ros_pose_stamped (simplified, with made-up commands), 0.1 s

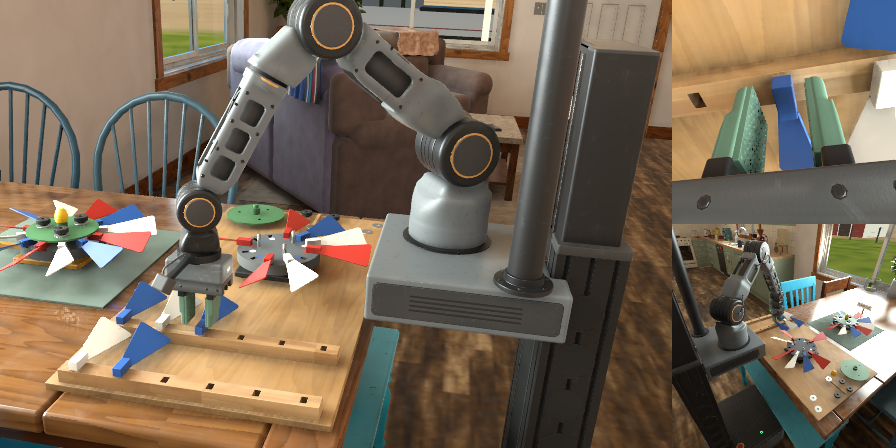R 450 209 828, 1 4 -100, 100 1 1, 30. Base. Camera 78 1111 1353, 15 -92 -35, -98 -18 4
pose: {position: {x: 0.4500, y: 0.2087, z: 0.8278}, orientation: {x: -0.703, y: -0.710, z: -0.017, w: 0.012}}
gripper: {position: 0.0297}
base: {forward: 0.0000, left: 0.0000, turn_left: 0.000}

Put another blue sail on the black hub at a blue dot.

pose: {position: {x: 0.4501, y: 0.2098, z: 0.8157}, orientation: {x: -0.707, y: -0.707, z: -0.017, w: 0.012}}
